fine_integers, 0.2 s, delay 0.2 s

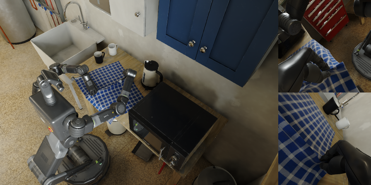R 670 -20 902, 26 0 -97, 20 98 6, 0, tips 14 39 125, 22 49 125, 4 50 126, -13 47 121, -27 49 109. L 334 67 915, 0 0 -100, 21 98 0, 0, tips 15 -36 125, 21 -50 125, 6 -49 126, -13 -47 121, -28 -49 109. Camera -132 -910 2261, 44 42 -80, 68 -73 0
67047,-2022,90188,3073,28664,415,0,1411,3877,12504,2229,4939,12535,378,4953,12584,-1252,4685,12114,-2733,4907,10909,33354,6713,91473,-3284,-31226,30,0,1519,-3558,12542,2147,-4955,12543,585,-4922,12613,-1265,-4687,12130,-2794,-4931,10919

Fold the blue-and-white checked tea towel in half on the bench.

66995,-1999,91456,2886,27819,-535,0,1726,5947,11690,1983,3744,12041,457,4373,12292,-1250,4674,12108,-2799,4933,10901,33374,6715,91444,-3279,-31222,32,0,1959,-7677,10398,1830,-2759,11440,490,-3692,11934,-1259,-4740,12112,-2785,-4927,10919
